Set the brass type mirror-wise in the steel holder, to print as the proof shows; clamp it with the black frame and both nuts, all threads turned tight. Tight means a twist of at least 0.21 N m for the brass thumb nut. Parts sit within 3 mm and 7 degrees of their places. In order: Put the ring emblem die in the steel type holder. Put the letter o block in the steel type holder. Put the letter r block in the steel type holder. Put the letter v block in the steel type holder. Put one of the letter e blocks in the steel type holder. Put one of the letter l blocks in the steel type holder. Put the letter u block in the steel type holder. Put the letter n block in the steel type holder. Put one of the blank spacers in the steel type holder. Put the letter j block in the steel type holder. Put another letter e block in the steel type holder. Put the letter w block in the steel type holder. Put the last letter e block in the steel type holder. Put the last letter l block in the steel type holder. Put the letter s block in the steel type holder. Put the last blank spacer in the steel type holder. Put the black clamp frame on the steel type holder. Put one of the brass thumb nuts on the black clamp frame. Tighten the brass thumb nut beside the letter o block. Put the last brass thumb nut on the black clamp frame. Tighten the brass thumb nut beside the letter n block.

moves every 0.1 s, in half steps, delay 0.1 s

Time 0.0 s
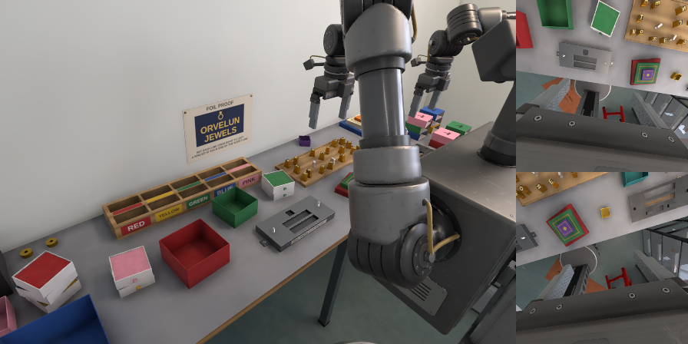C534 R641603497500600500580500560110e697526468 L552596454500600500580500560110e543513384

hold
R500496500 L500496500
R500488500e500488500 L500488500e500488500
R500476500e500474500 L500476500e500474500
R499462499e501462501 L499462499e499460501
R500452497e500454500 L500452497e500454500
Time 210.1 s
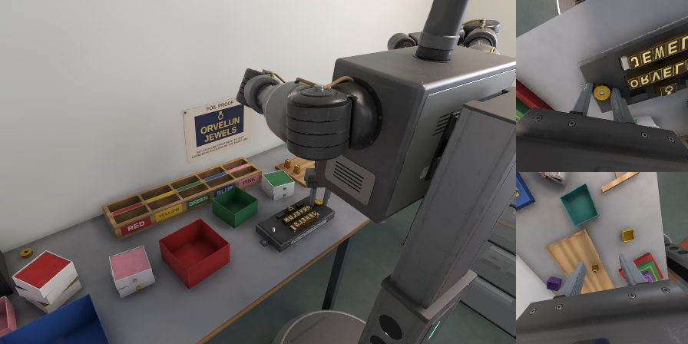C534 R626634539500600500550500414060e682548526 L557671456500600500402500480034e502578460

L500500500500370500500
L500498500500372500500e500500500
L500500500500372500500e500500500
L499500499500372500500e503490503
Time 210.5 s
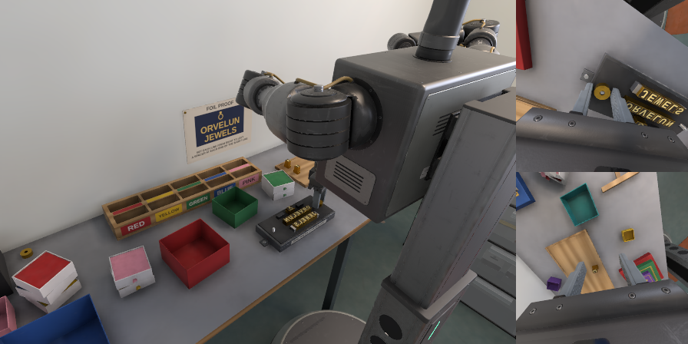C534 R626634539500600500550500414060e682548526 L557671456500600500460500408034e502579460

L500500500500380500500
L500500500500400500500
L500500500500428500487
L499500499500460500500
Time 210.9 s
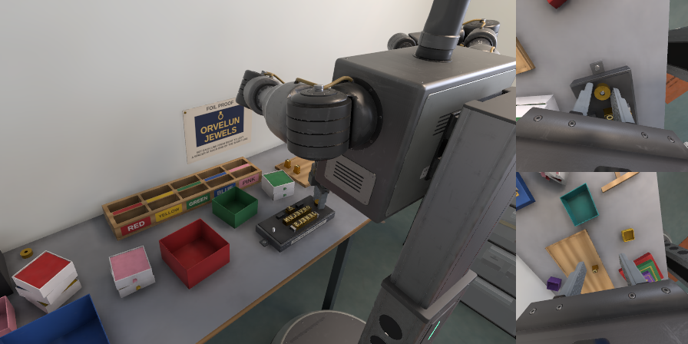C534 R626634538500600500550500414060e682548526 L557671456500600500532500405034e502579460

hold
hold
L499500501500510500500
L499500501500534500493
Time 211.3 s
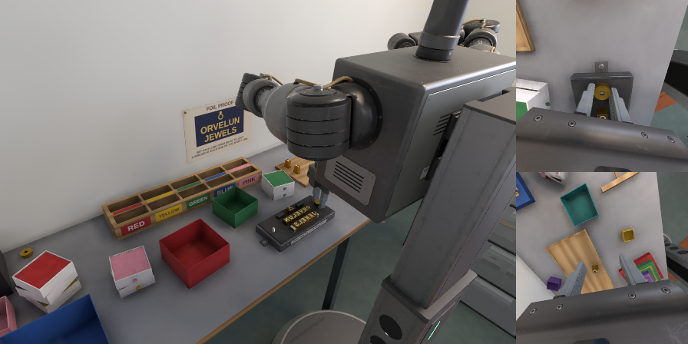C534 R626634538500600500550500414060e682548526 L557671455500600500543500410027e501580460

L499500501500566500504e506482506
L499500501500596500500
L500500500500616500500
L500500500500626500500
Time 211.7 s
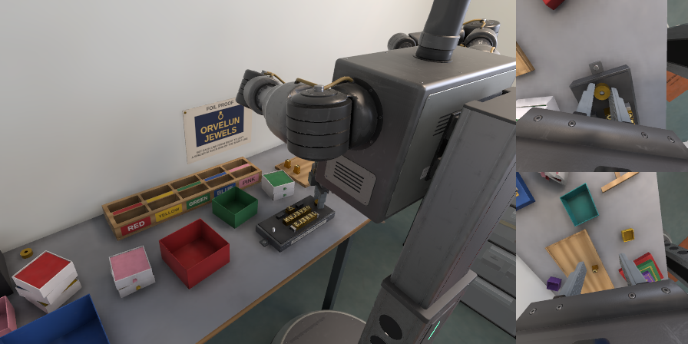C534 R626634538500600500550500414060e682548526 L557671455500600500507500400027e502578460

L500500500500628500500
L500500500500630500500
L500500500500628500500e501494501
L500500500500626500500
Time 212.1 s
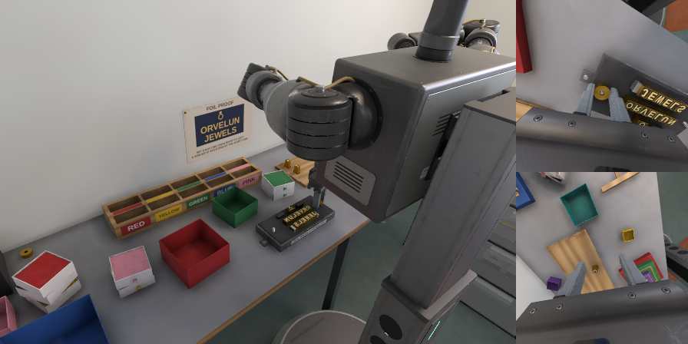C534 R626634538500600500550500414060e682548526 L557671455500600500430500428027e504574461

L500500500500626500500
L500500500500628500500e500502500
L500500500500628500500
L500500500500628500500
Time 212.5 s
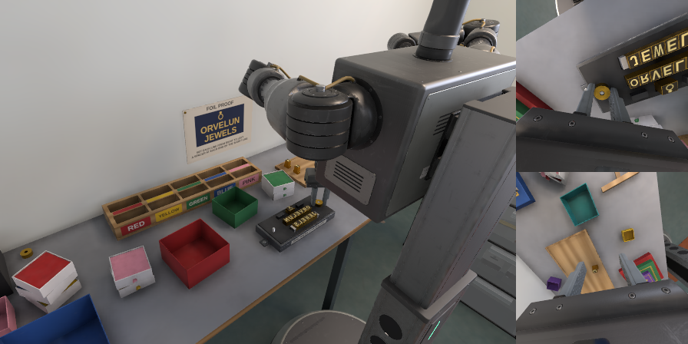C534 R626634538500600500550500414060e682548526 L557671456500600500401500515027e504574462

L499500501500620500500e496504499
L499500501500602500500e490514496
L499500501500580500500
L499500501500562500500
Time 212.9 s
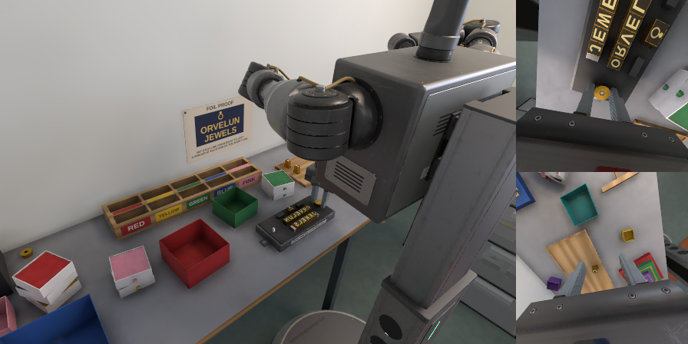C534 R626634538500600500550500414060e682548526 L557671455500600500437500578027e504574461

L499500501500552500500
L499500501500548500500
L499500501500546500500
L499500501500546500500e496504499
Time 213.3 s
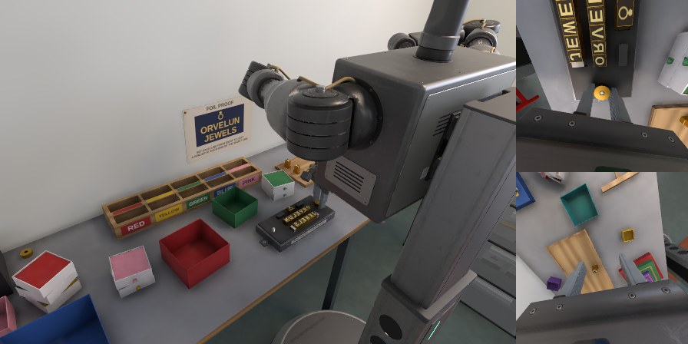C534 R626634538500600500550500414060e682548526 L557671455500600500468500595027e504573462

L499500501500546500500e490514496
L499498501500546500500
L499498501500548500500
L499498501500548500500
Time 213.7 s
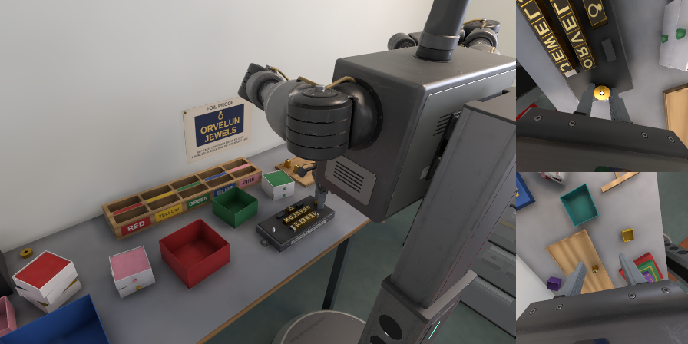C534 R626634538500600500550500414060e682548526 L557671455500600500498500600027e504574461

L499500501500548500500
L499500501500548500500
L499500501500544500500
L500500500500532500500
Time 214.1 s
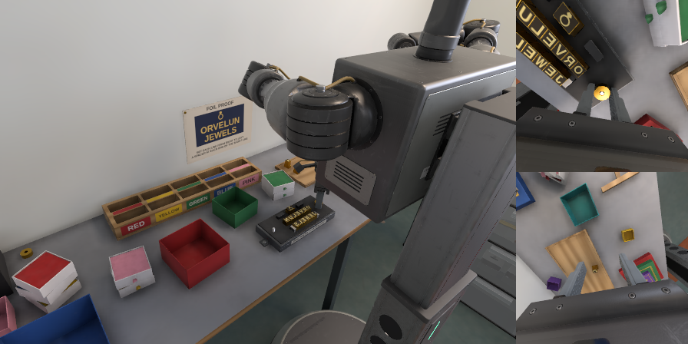C534 R626634538500600500550500414060e682548526 L557671455500600500526500597027e504573462

L500500500500522500500
L500500500500500500500
hold
hold
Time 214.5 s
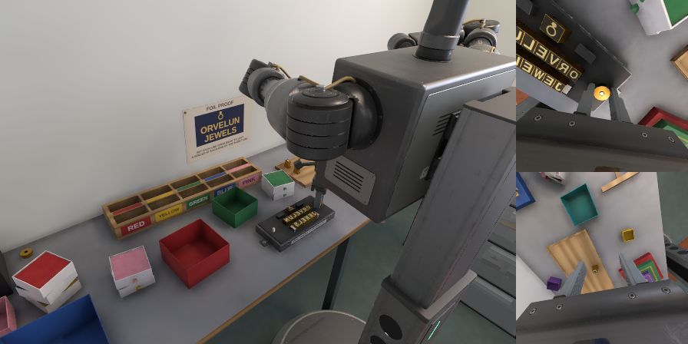C534 R626634538500600500550500414060e682548526 L557671455500600500539500592027e505572462

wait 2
L500500500500500500500
L500500500500506500500
L500500500500514500500e494512497
L500500500500520500500
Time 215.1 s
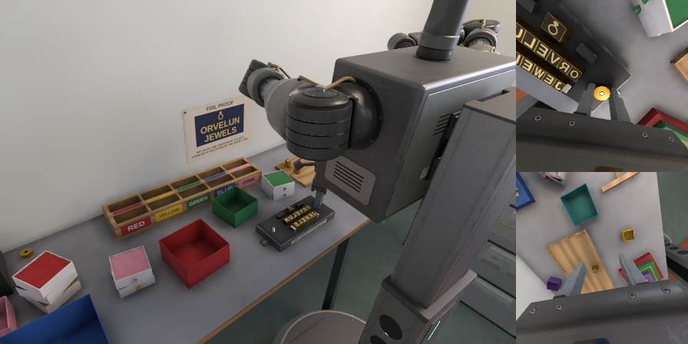C534 R626634538500600500550500414060e682548526 L557671455500600500538500592027e504572462

L500500500500522500500e493516496
L500500500500516500500
hold
L500500500500504500500
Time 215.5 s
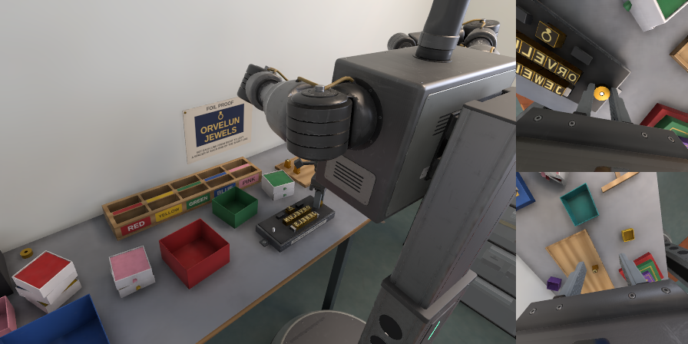C534 R626634538500600500550500414060e682548526 L557671456500600500548500588027e503575461

hold
hold
L500500500500502500510
L500500500500502500507
hold
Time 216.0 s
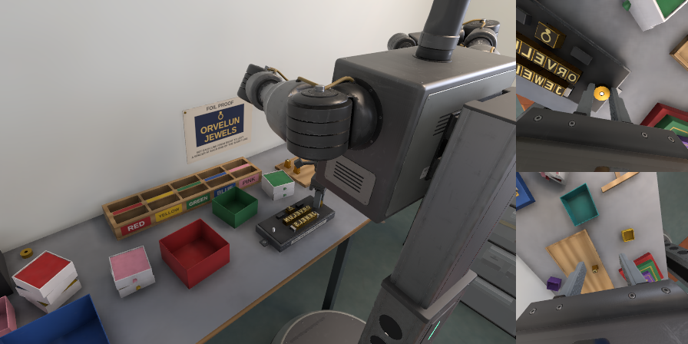C534 R626634538500600500550500414060e682548526 L557671456500600500549500587032e503575461

hold
L500498500
L500486500
L499468499
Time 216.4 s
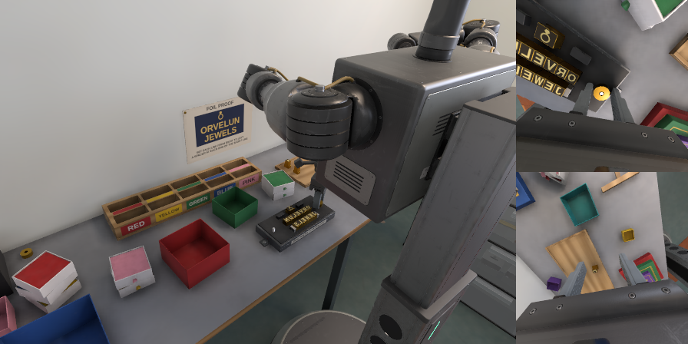C534 R626634538500600500550500414060e682548526 L557670456500600500549501587034e503574461

L490438496500494500500
L474422492499488499506
L443434484499472496500
L408462474497456494500e394464463
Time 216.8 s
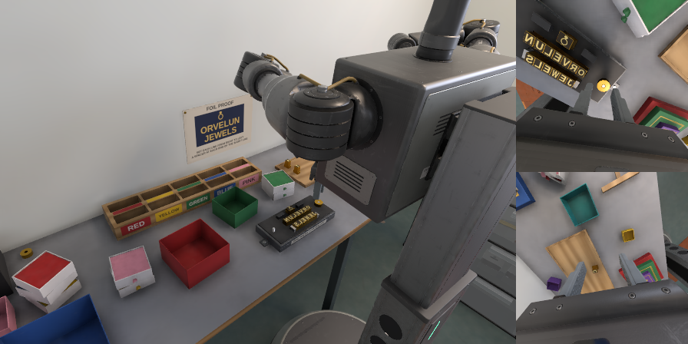C534 R626634539500600500550500414060e682548526 L554659455500600499545500590034e501567461

L378486467497440492500e357480438
L364496464497434489500e341490411
L358500462498430487500
L358500462500430489500
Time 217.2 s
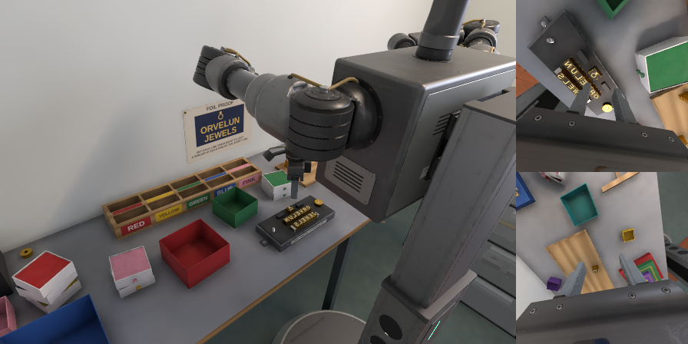C534 R626634539500600500550500414060e682548526 L532656449507600499507500600040e476562450

L357502460501428490500
L358500462503430491500
L358500464503430491500e391494320
L355500465504430490500e415492310
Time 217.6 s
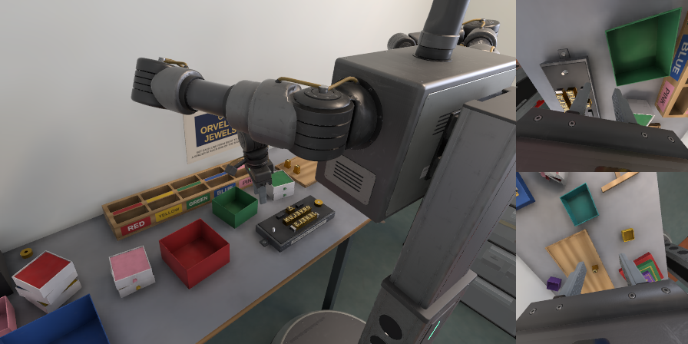C534 R626634538500600500550500414060e682548526 L501656440513599506455500590040e442562412

L354500466506430491500e436492311
L355498465507430493500
L353498465508428494500
L353500465508428494500
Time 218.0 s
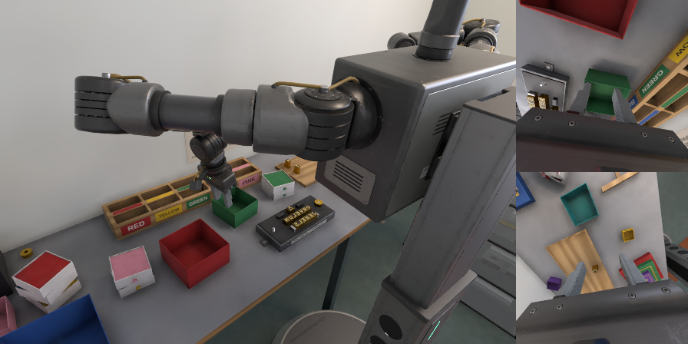C534 R625634538500600500550500414060e682548526 L476656434514598515423501564040e433561385

L353500467510430496500
L351498466510430498500
L351500466510430498500
L351498463511430500500e515500422
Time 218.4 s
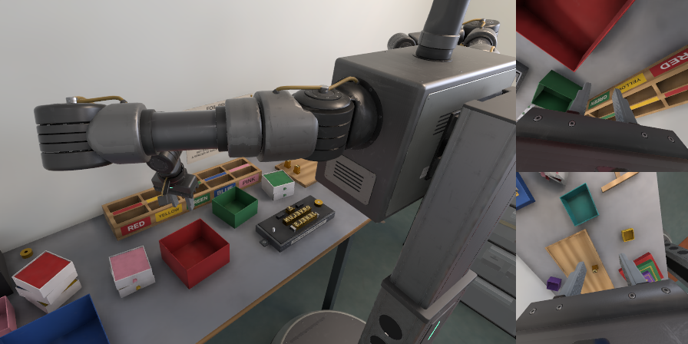C534 R626634538500600500550500414060e682548526 L448656428507596527402501522040e433562357

L353500465511430500500e514498440
L350498465511428503500e512500453
L348498463510428504500e508504472
L347498462509430506500e506504483
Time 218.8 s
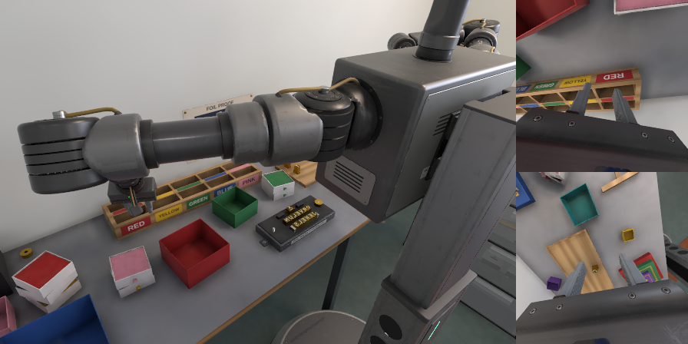C534 R626634538500600500550500414060e682548526 L416656419490594533405501469040e436562343

L347498462509430506500e500504500
L347500462510428507500e496502513
L350500462509430508500e493506527
L348498460507430510500
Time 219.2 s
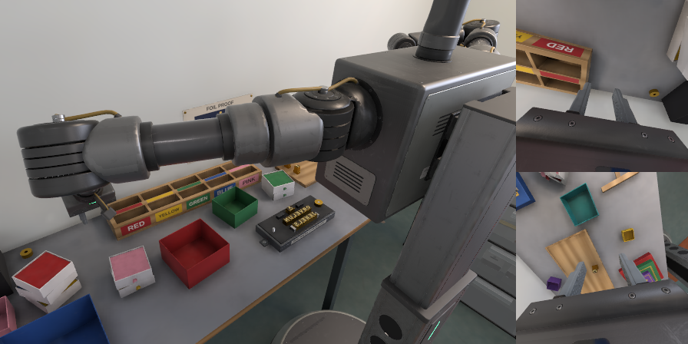C534 R626634538500600500550500414060e682548526 L390656412474591531425501434040e436563343

L350498459504430510500
L354500460504430510500
L367504464504436510500
L387514470502446510500
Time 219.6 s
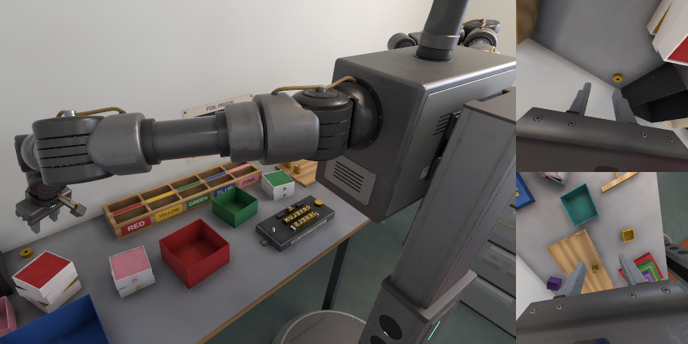C534 R626634538500600500550500414060e682548526 L361655403457589518463501407040e434566353

L421544481499462507500
L458570492499478504500
L484574499
L497556503
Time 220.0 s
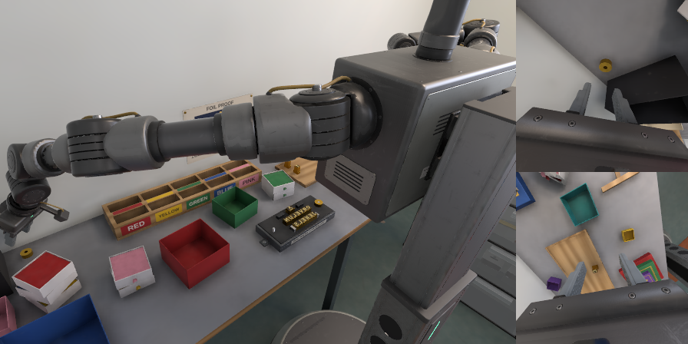C534 R626634539500600500550500414060e682548526 L347664399451587508485501401040e433575371

L501530504
hold
hold
L503502503500500500500
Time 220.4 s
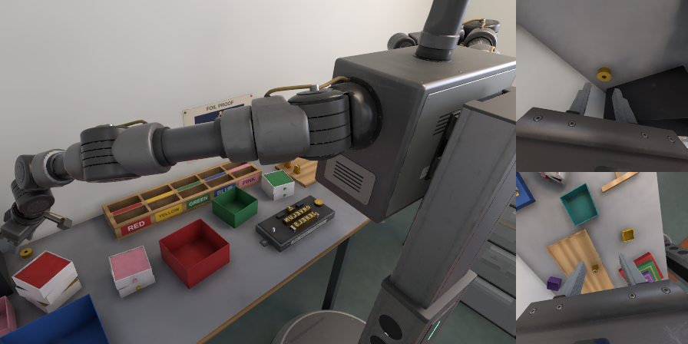C534 R626634538500600500550500414060e682548526 L347669399451587508485500401040e435582376

L501502501
hold
hold
hold
L503514500500496500500
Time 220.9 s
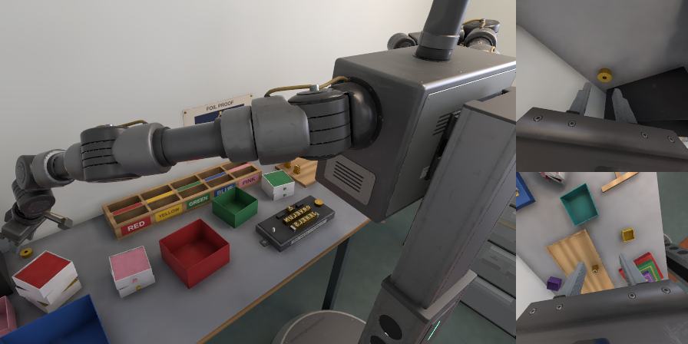C534 R626634538500600500550500414060e682548526 L347670400451587508486500401040e435582376

L504530499500492500500
L504542499500492500500
L500538500
L500524500
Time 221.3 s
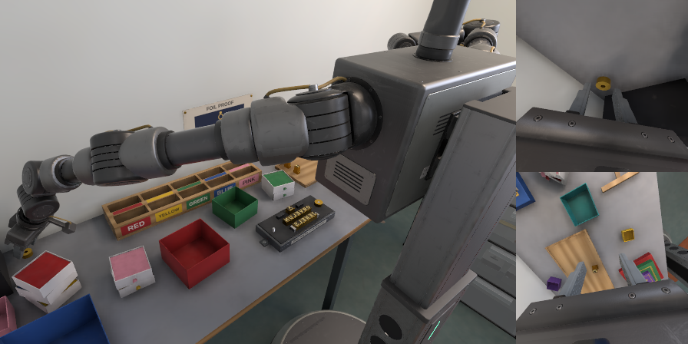C534 R626634538500600500550500414060e682548526 L348675399451587506490500401040e436586380

L500510500499500501460
hold
L501500499
hold
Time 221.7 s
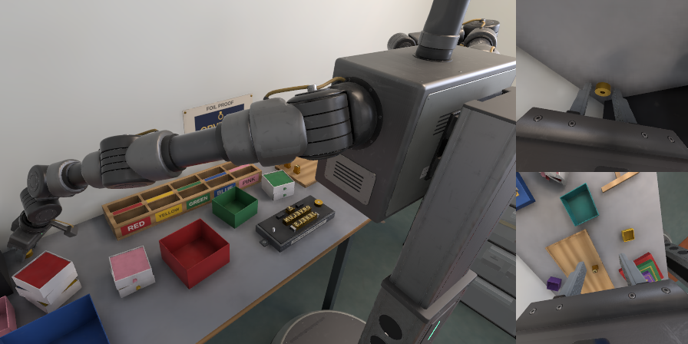C534 R626634538500600500550500414060e682548526 L348678399450586505490500401031e438591384

hold
hold
L500498500
L500486500
L500468500
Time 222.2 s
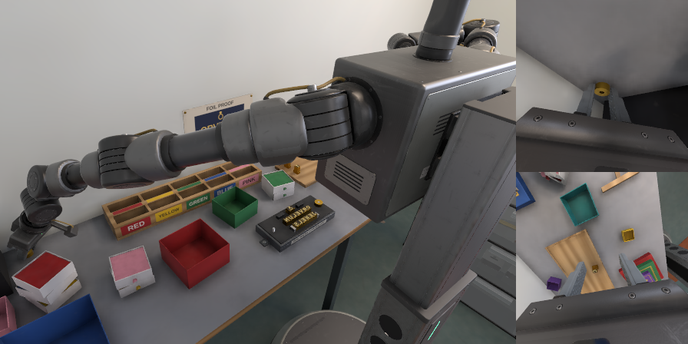C534 R626634538500600500550500414060e682548526 L348677399450586505490500401026e437589382

L500428500
L508396500501498499500
L531394503501494499500e478402417
L561420509501488499500
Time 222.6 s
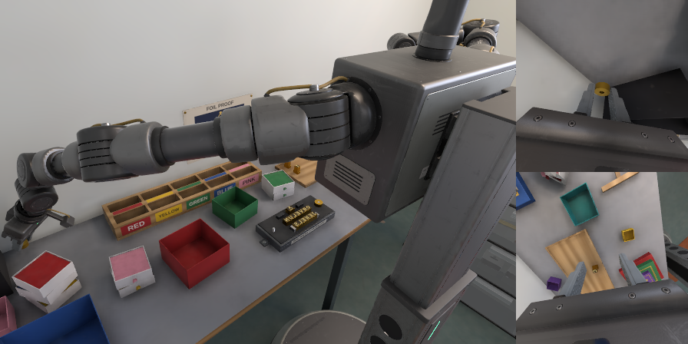C534 R625634538500600500550500414060e682548526 L348663399450586505491500400026e433573369

L599456513499482499500
L629482520499476499500
L649496523499472499500
L654500523500470500500
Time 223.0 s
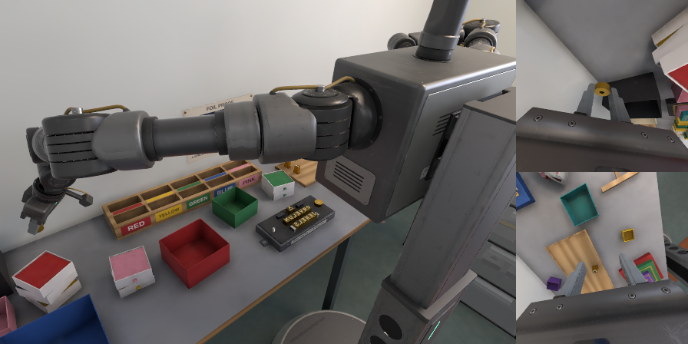C534 R626634538500600500550500414060e682548526 L368655402450586498503500400026e433567357

L657502523500468500500e496496518
L661504524499468499500e493498550
L660504525500468497500e494488581
L660504525499470499500e494476609
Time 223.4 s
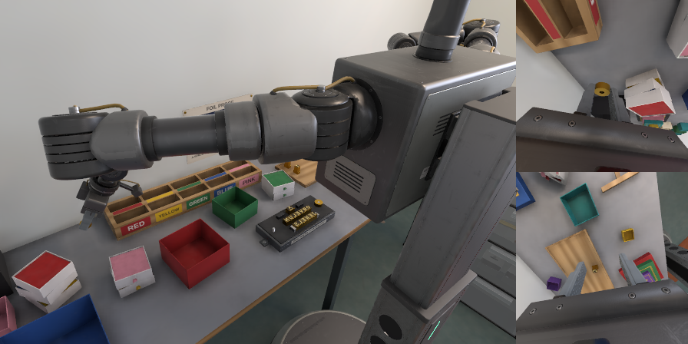C534 R626634538500600500550500414060e682548526 L398655407451586489523501403026e432566363

L659502524499470499500e501458639
L660500523497468497500e514450665
Re500500500 L660498523497466497500e533450681
L660500520497466500500e553456689
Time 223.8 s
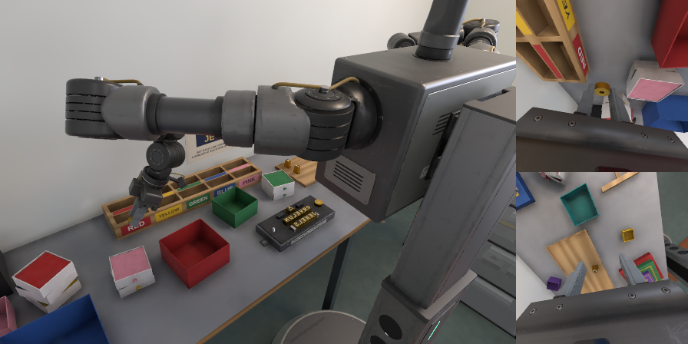C534 R625634538500600500550500414060e682548526 L428655412454587480541501409026e434557392

L657500520497468500500e577460690
L657500520497468500500e598466686
L660498520499468499500e609480666
L661500521499468499500e609500640
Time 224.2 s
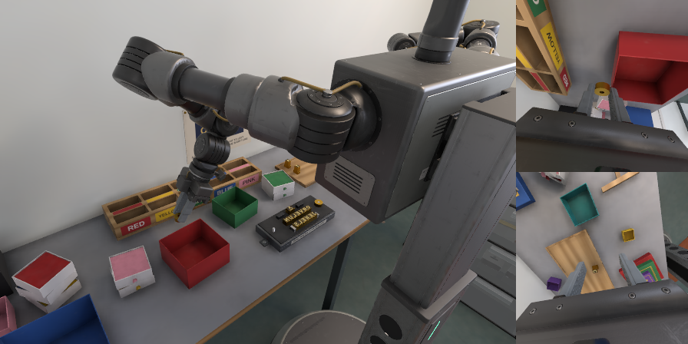C534 R626634539500600500550500414060e682549526 L454655416458587472557501418026e445552419

L663502523499468499500e604516616
L663502523499468499500e604524599
L663502523499468499500e613516591
L663500523499470499500e622504584
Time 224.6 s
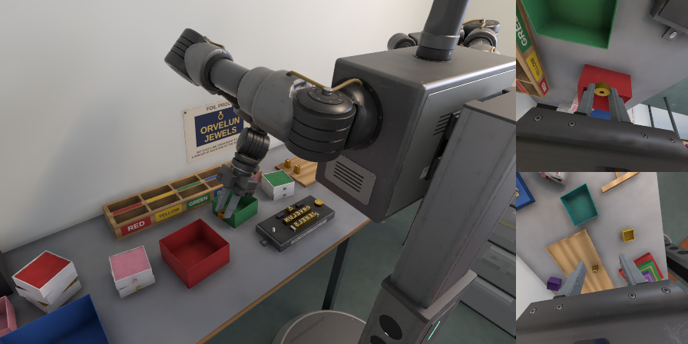C534 R626634538500600500550500414060e682548526 L484655421465587465572501431026e465553443

L652500523499472499500e611504567
L637506520499474499500e594516550
L598524512499480499500e563532533
L558546507499488499500e535558515
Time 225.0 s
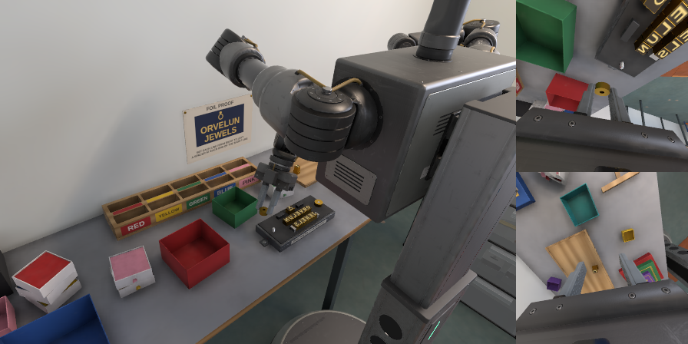C534 R626634539500600500550500414060e682548526 L513655425472586458584501446026e486555456

L525554503e513562504
L508548500501498499500
L500530500
hold
